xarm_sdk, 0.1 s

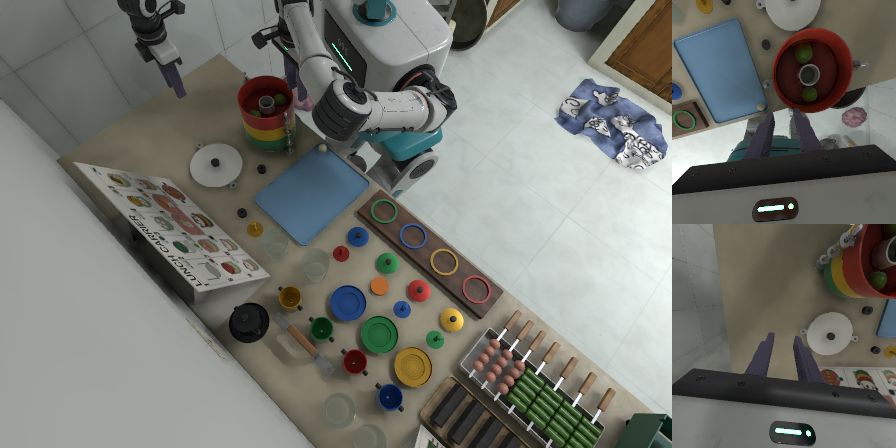R 540 -200 178, 0 0 -100, -20 98 0, 36. L 265 -25 202, 1 0 -100, 17 -99 0, 36. Base. Camera 568 676 1045, -23 -34 -91, -88 48 4
right.set_servo_cartesian([540.1, -199.7, 177.5, 179.9, 0.0, -168.6])
right.set_gripper_position(239)
left.set_servo_cartesian([264.7, -25.1, 202.5, 179.8, -0.4, 9.7])
left.set_gripper_position(238)
base.move(0.0, 0.0, 0.0)

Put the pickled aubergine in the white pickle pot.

right.set_servo_cartesian([540.2, -200.0, 177.5, 179.9, 0.0, -168.6])
left.set_servo_cartesian([245.7, 16.8, 182.5, 180.1, 0.3, 7.2])
